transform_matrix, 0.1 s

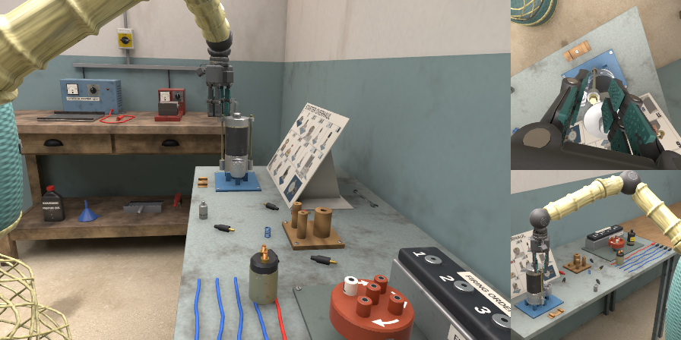R 773 -2 246, 0 0 -100, 93 37 0, 30. Base. Camera 242 -1065 392, 52 81 -29, 85 -53 3
matrix: -0.366 0.931 0.000 0.773 0.931 0.366 0.001 -0.002 0.001 0.001 -1.000 0.246; gripper: 0.030
base: 0.000 0.000 0.000

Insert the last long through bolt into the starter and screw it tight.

matrix: -0.736 0.677 -0.001 0.768 0.677 0.736 0.002 -0.005 0.002 0.001 -1.000 0.246
